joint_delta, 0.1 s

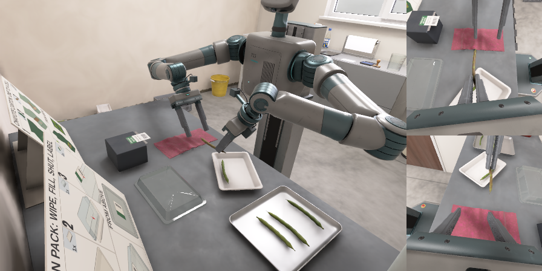R joints 72 31 -72 116 -93 68 -12, 516 45 50, -3 60 -80, 100 5 0, 80. L joints 74 62 -67 119 -82 73 -20, 543 226 79, 12 -48 -87, -97 -25 0, 9. Torso joints 615. Base. Camera 1045 778 567, -52 -68 -51, -81 59 4

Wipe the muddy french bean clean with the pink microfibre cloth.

R500500500500500500501500 L501439487565430487638499 B500500500
